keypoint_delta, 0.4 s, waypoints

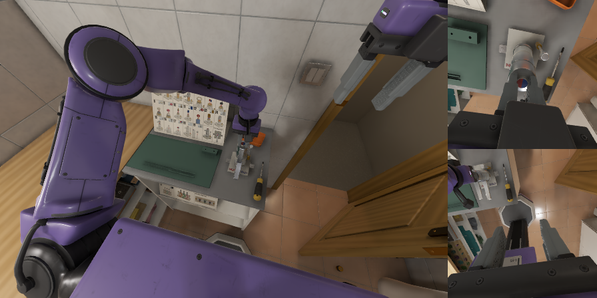R 239 159 225, -1 100 0, 97 1 -26, 55. L 80 486 379, 0 100 0, 97 0 -25, 18. Base. Head 14 54. Camera 660, 0 81 58, 100 0 0

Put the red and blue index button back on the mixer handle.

R500500499500499501500500502 L500499499514501497487501506 B500500500 E499500
